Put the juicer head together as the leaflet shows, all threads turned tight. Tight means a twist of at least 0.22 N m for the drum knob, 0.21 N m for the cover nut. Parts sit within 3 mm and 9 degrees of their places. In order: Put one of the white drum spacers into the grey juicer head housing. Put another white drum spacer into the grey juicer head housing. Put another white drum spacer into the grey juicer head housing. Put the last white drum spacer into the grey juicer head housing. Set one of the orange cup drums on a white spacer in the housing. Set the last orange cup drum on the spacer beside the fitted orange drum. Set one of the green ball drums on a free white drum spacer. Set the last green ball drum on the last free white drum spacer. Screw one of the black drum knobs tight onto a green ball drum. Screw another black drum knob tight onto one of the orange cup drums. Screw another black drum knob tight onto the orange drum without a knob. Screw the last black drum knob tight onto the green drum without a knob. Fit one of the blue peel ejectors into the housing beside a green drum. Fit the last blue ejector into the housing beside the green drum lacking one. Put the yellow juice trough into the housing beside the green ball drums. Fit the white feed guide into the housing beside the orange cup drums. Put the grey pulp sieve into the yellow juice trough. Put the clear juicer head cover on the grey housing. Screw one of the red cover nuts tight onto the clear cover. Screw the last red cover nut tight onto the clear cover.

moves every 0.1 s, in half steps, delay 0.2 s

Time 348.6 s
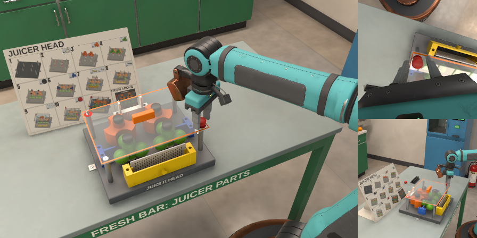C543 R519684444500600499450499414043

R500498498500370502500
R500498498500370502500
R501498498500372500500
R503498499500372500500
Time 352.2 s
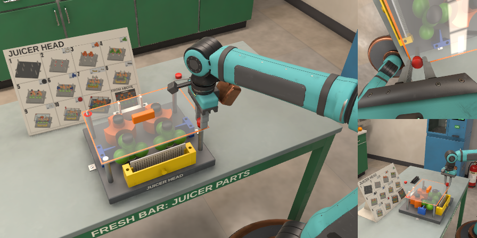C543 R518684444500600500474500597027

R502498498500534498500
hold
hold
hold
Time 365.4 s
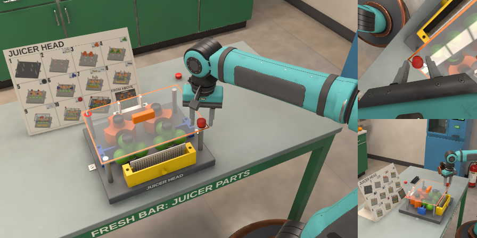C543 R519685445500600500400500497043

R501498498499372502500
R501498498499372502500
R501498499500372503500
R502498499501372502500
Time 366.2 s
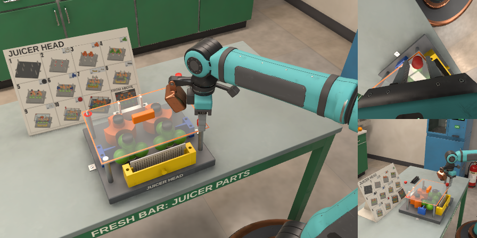C543 R519685445500600500508500400043

R501498498500372500500
R501498498500372500500
R502498499500372500500
R502498499500372500500
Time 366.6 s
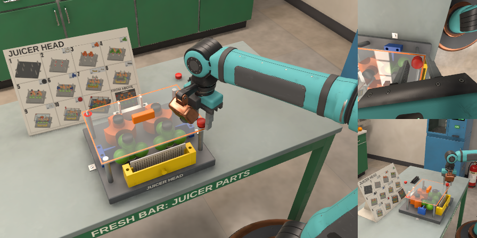C543 R519685444500600500578500437043

R500498500500372500476
R500498498500428500500
R500498498500516500500
R502498499500590500500
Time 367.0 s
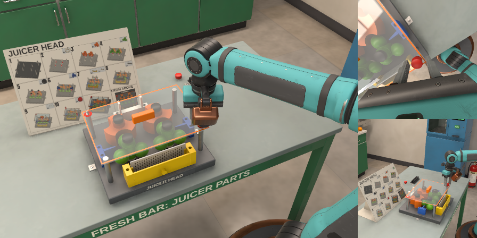C543 R519685445500600500599500514043

R502498498500622500500
R502498498500630500500
R502498498500630500500
R501498497500630500500
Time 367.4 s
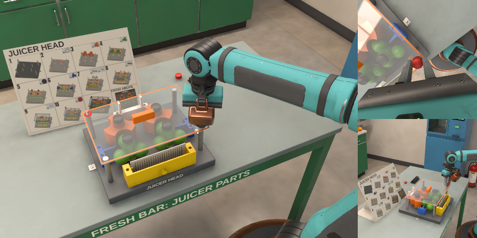C543 R518685445500600500599500483026

R502498499499628498500
R501498499499630499500
R501498498498630499500
R503498499500630500500
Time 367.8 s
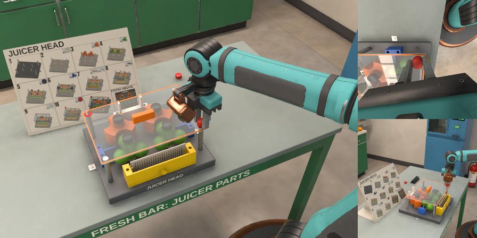C543 R518685445500600500554500416026

R502498498500628500500
R502498498500628500500
R502498500500628500500
R502498499500630500500
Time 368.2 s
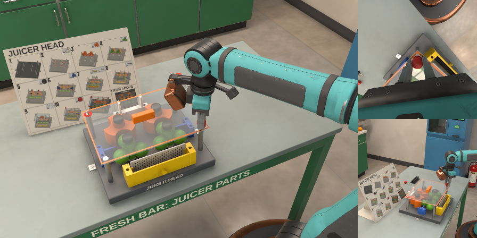C543 R518685444500600500476500403026

R502498499500630500500
R501498498500630500500
R503498499498630499500
R503498499498630499500
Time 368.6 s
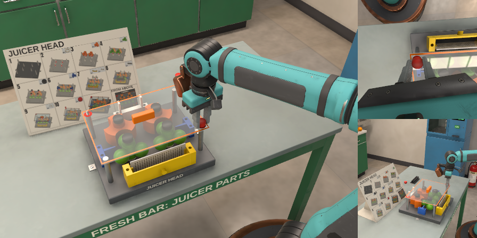C543 R518685444500600500413500451026

R502498498500628500500
R502498500500628498500
R502498499499620498500
R502498499499606498500
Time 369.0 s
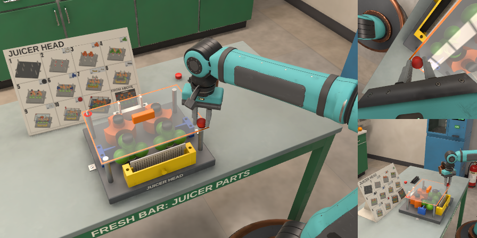C543 R518685444500600499405500530026

R503498500499586498500
R503498500501570498500
R503498499500548500500
R501498498500526500500
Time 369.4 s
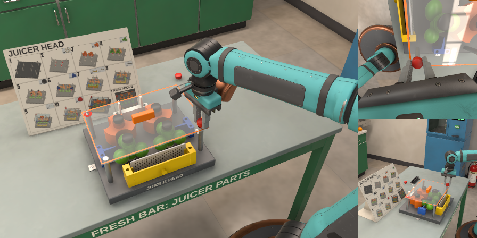C543 R518685445500600499445500583027

hold
hold
R501498498500506500500
R501498498500528500500
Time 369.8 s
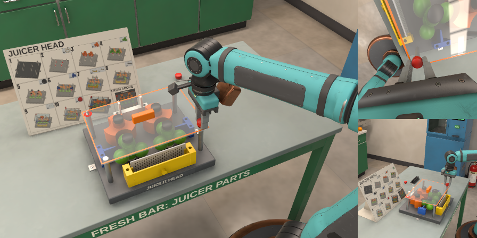C543 R519685445500600499463501593027

R501498498500550500500
R501498498500546500500
hold
hold
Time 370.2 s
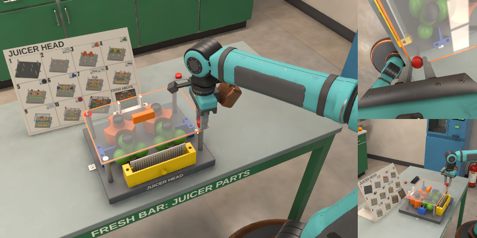C543 R519685445500600499476501597027

hold
R502498498500502500512
hold
hold
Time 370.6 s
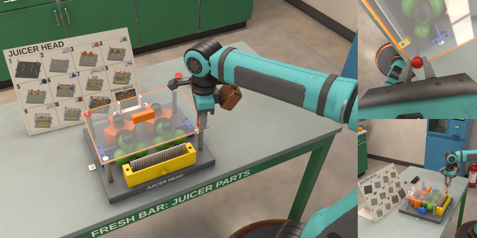C543 R518685445500600499486501599027

hold
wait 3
R500494498502500500500
R500486500
R500468502502498500500
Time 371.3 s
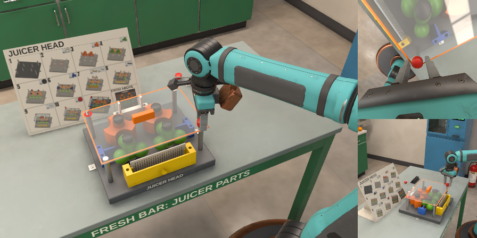C543 R519685445500600499487501599039

R499450508500494500510
R497438526500484500500
R491438549500474500500
R487458579500456500500
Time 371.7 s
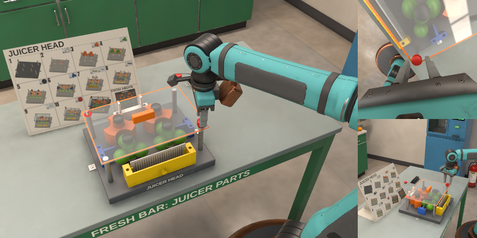C543 R518680445500600500486500599049

R481480604500442500500
R478504625501430498500
R475516637503424499500
R475524641502422501500
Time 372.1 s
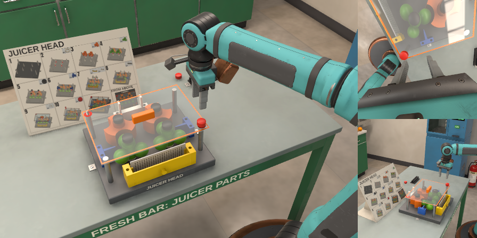C543 R516672458500600500462500593049

R476526643502420501500
R477530640501420501500
R477536637503422500500
R476548634503426501500
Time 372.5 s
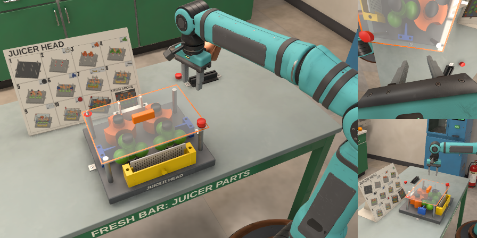C543 R511676483500600499423500564049

R478558630502428499500
R478570626502430499500
R480576621502432500500
R479580619502434502500
